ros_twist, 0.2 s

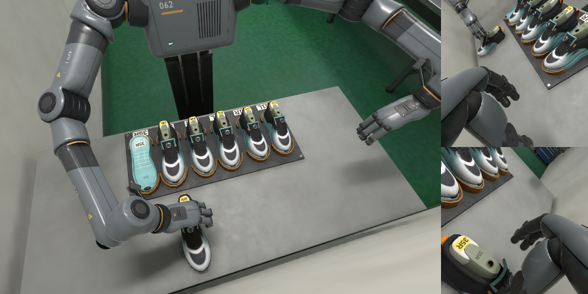R 603 -151 121, 8 1 -100, -4 100 0, 76, tips 16 1 124, 28 93 125, 6 93 125, -17 93 121. L 528 454 236, -1 13 -99, -6 99 13, 59, tips 17 -8 124, 27 -84 125, 6 -84 125, -16 -85 121. Base. Camera 755 -109 796, -47 15 -87, 29 96 1

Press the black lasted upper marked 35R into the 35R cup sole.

right_twist: {linear: {x: 0.016, y: 0.000, z: -0.060}, angular: {x: 0.00, y: 0.00, z: -0.08}}
right_gripper: {position: 0.076}
right_thumb: {thumb_x: 0.000, thumb_y: 0.000, thumb_z: 0.000}
right_index: {index_x: 0.000, index_y: 0.000, index_z: 0.000}
right_middle: {middle_x: 0.000, middle_y: 0.000, middle_z: 0.000}
right_ring: {ring_x: 0.000, ring_y: 0.000, ring_z: 0.000}
left_twist: {linear: {x: 0.000, y: 0.000, z: 0.000}, angular: {x: 0.00, y: 0.00, z: 0.00}}
left_gripper: {position: 0.059}
left_thumb: {thumb_x: 0.000, thumb_y: 0.000, thumb_z: 0.000}
left_index: {index_x: 0.000, index_y: 0.000, index_z: 0.000}
left_middle: {middle_x: 0.000, middle_y: 0.000, middle_z: 0.000}
left_ring: {ring_x: 0.000, ring_y: 0.000, ring_z: 0.000}
cmd_vel: {linear: {x: 0.000, y: 0.000}, angular: {z: 0.00}}
